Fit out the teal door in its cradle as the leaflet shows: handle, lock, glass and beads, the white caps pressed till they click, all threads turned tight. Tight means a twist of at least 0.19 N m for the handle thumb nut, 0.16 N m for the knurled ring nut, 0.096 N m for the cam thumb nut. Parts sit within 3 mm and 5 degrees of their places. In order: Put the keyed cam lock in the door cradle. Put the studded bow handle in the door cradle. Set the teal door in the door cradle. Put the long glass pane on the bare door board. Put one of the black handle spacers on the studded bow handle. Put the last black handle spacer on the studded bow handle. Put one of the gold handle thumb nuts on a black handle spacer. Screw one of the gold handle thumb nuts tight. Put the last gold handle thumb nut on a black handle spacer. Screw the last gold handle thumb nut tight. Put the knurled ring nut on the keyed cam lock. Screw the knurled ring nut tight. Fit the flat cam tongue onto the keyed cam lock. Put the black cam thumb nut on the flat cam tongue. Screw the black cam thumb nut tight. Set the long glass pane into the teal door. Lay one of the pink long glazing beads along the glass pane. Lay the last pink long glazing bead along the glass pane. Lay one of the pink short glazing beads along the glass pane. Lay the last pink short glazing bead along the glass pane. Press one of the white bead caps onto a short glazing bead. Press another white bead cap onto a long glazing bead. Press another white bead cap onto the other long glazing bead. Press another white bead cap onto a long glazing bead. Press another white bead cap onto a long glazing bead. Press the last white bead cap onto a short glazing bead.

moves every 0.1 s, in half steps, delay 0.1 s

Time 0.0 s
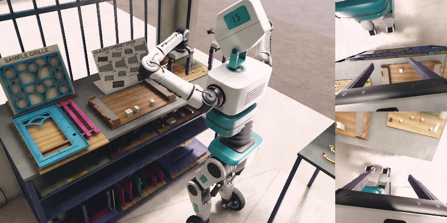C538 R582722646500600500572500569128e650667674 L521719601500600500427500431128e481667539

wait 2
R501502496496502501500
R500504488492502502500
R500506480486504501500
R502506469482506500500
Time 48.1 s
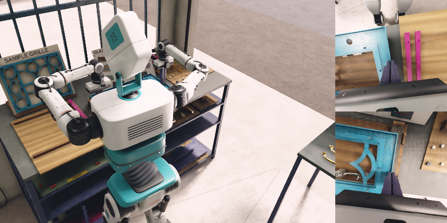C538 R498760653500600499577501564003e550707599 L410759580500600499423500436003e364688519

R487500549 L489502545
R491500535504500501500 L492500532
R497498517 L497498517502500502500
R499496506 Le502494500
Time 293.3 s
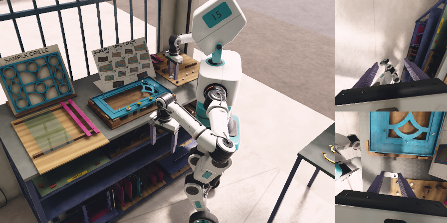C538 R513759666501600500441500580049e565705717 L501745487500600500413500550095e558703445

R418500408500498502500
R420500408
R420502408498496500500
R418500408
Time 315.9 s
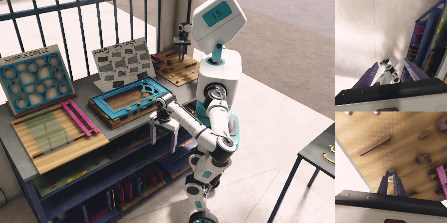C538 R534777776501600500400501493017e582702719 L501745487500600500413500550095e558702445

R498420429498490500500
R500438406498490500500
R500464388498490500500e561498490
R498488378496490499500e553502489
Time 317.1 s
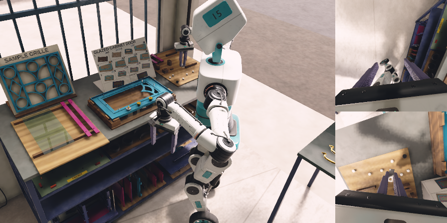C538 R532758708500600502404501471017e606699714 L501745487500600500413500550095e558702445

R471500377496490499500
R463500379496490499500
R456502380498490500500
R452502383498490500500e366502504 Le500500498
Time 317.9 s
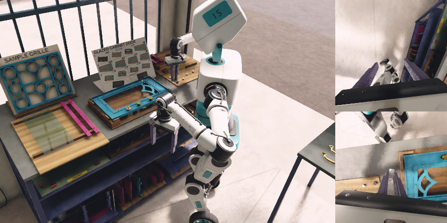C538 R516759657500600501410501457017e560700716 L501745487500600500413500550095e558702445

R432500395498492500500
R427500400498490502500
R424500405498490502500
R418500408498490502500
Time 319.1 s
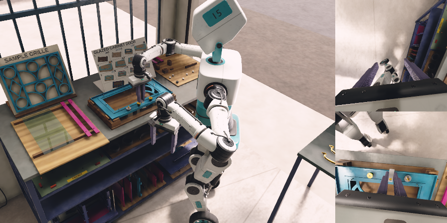C538 R464759596502600500421502439017e504698658 L501745487500600500413500550095e558701445

R449508457e494500430
R467516476
R482514493498498502500
hold
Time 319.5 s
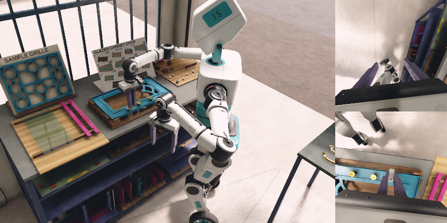C538 R453761585501600500423501436017e503698641 L501745487500600500413500550095e558702445

hold
hold
hold
hold
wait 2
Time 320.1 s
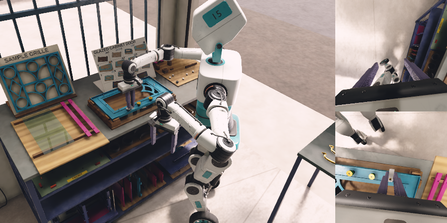C538 R452761585500600500424500435017e503698641 L501745487500600500413500550095e558702445

R497500505
R495500507
R495502507
R495504505
R495504505
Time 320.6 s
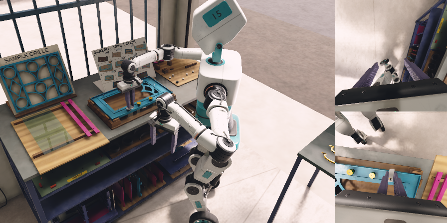C538 R451761587500600500424500435017e503699641 L501745487500600500413500550095e558702445

R496504503
R498504502
R500506500
R500508500
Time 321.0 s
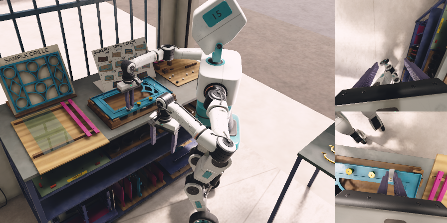C538 R451762587500600500424500435017e503699641 L501745487500600500413500550095e558702445

R500510500
R500510500
R500510500
R500510500
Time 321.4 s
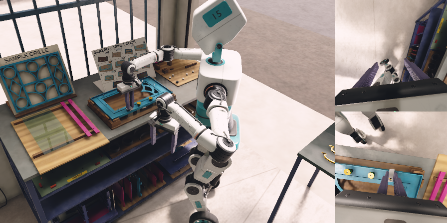C538 R451764587500600500424500435017e503700641 L501745487500600500413500550095e558702445

R500510500
R500510500
R500508500
hold
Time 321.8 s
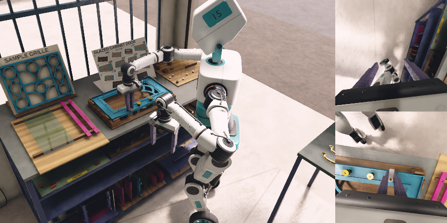C538 R451767587500600500424500436017e503701642 L501745487500600500413500550095e558702445

hold
R500502500500500500513
hold
hold
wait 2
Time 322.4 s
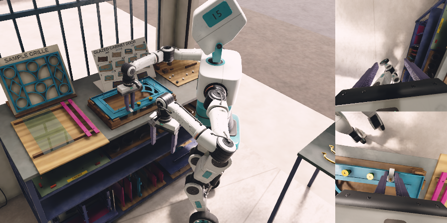C538 R451767587500600500424500436030e503702642 L501745487500600500413500550095e558702445

hold
R502486502500500500503
R505464507
R520456527
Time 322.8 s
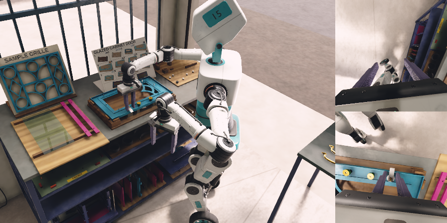C538 R451765588500600500424500435033e503701642 L501745487500600500413500550095e558702445

R542468559
R558482584e516490611
R568492596e528492619
R573498600
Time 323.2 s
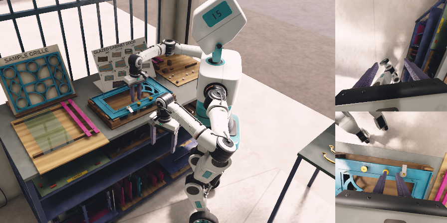C538 R460759601499600500424499436033e505698658 L501745487500600500413500550095e558702445

R575502601
R573502602
R573502602
R573500602
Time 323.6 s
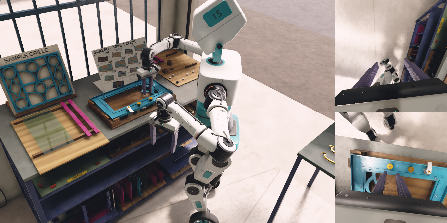C538 R476759623499600499424499436033e515699684 L501745487500600500413500550095e558702445

R573500602e582502585
R575502601e594496581
R575502601
R573502602
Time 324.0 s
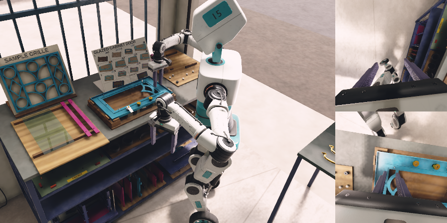C538 R492759645499600500424499436033e534700704 L501745487500600500413500550095e558702445

R573500602
R573500602
R573500602
R571512598
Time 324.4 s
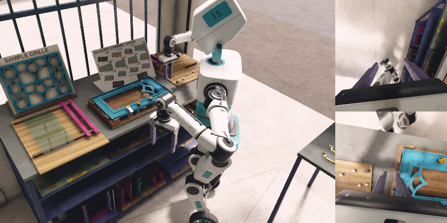C538 R508759667499600499424499436033e560700716 L501745487500600500413500550095e558702445

R568532595
R559550582
R545562562
R529562541
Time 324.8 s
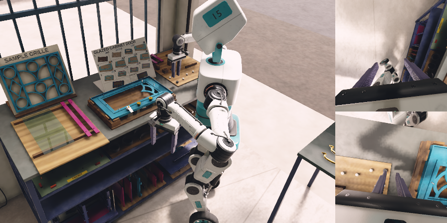C538 R521767686500600500424499436033e587701719 L501745487500600500413500550095e558702445

R515552524
R506532511
R503514504
hold
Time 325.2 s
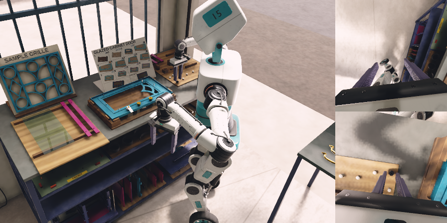C538 R524776691500600500424500435033e594700718 L501745487500600500413500550095e558702445

hold
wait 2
R498506498500496500500
R498514498500490500500
R498522498500490500500
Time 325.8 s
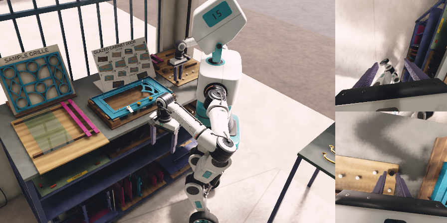C538 R524777691500600500424500435033e594700718 L501745487500600500413500550095e558702445

R500524498500494500500
R502516500
R500506500
hold
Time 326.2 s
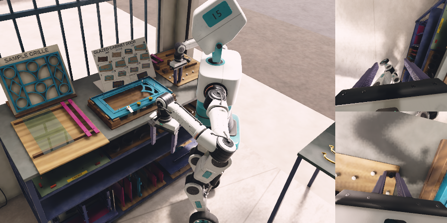C538 R524781690500600500428500431033e593701718 L501745487500600500413500550095e558702445

R500500500500500500467
hold
hold
hold
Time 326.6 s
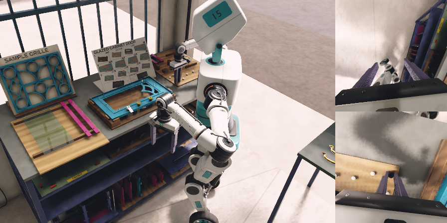C538 R524781690500600500428500431018e593701718 L501745487500600500413500550095e558702445

hold
hold
R497474495500496500500
R493448485500492500500
R490426469500484500500
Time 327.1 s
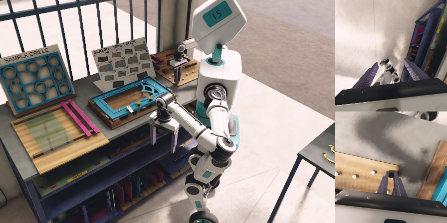C538 R524777690500600500429500429018e593701718 L501745487500600500413500550095e558702445

R485414454500474498500
R476420431500468498500
R467440409500466498500e403496503 Le500500498
R464468393500466500500e380494493
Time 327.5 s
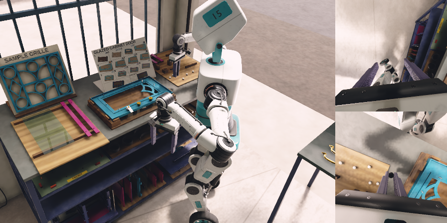C538 R520760678500600500444500417018e584701719 L501745487500600500413500550095e558702445

R461488385500466500500e370494483 Le502500498
R456500384498468500500e367496469
R451500385498468500500
R443500389498468500500
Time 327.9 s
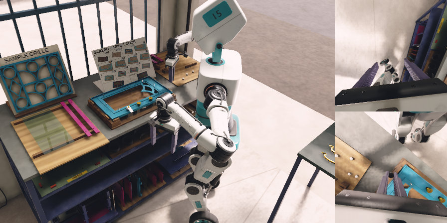C538 R511758653500600501467501406018e556699715 L501745487500600500413500550095e558702445

R434500395498468500500
R423502403498468500500
R416502409498468500500
R409502414498468502500e420496416
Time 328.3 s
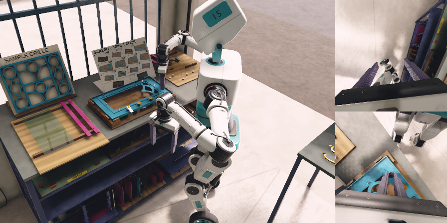C538 R496758630501600501491501400018e529700700 L501745487500600500413500550095e558702445

R402502420498468502500e432494416
R401500422498468502500e439492408
R401500422498468502500
R399500424497468505500
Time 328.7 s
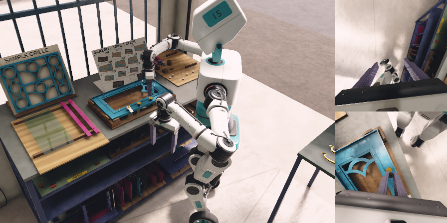C538 R476758612502600501515501401018e513698679 L501745487500600500413500550095e558702445

R400502426499468504500
R409502435498472502500
R424502444499476504500
R445508462499482504500
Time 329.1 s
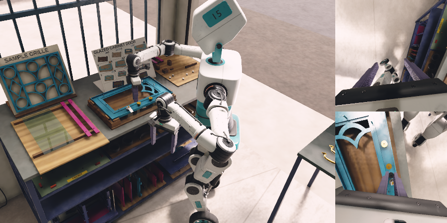C538 R456758596502600501537500407018e504698655 L501745487500600500413500550095e558702445

R465516480499490504500
R480514494498496502500
hold
hold
